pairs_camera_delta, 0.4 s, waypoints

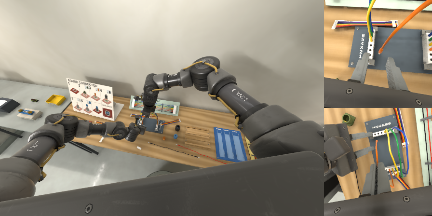R -104 49 742, -21 55 81, 19 -79 58, 2. L -164 136 839, 5 -6 100, 95 32 -3, 33. Base. Camera 829, 0 -59 -80

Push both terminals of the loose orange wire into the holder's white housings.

R: position x=+0 y=+0 z=+0 grip=-2 | L: position x=+6 y=-8 z=+7 rotation rx=+0.8 ry=+1.0 rz=-1.1 grip=-8 | base forward=+0 left=+0 turn_left=+0.0
